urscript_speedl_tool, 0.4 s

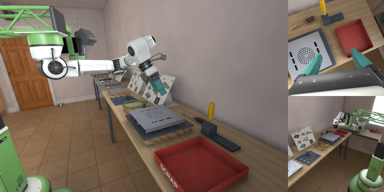R 67 179 659, 44 90 -5, 17 -13 -98, 94. Base. Camera 479, -2 29 96, 100 5 0

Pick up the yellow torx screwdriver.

speedl(in_tool([0.000, 0.000, 0.000, 0.00, 0.00, 0.00]), a=5)
rq_move(0)
set_base([0.175, -0.178, 0.174])
